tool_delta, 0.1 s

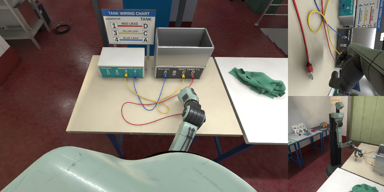R 274 662 446, 66 65 37, -49 0 87, 13, tips 22 33 129, 23 79 131, 8 53 89, -13 48 80. Base. Head 39 55. Camera 742, 0 81 58, 100 0 0

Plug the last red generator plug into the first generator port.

R521478490515500513499t500500500i500500500m500500500r500501499 B500500500
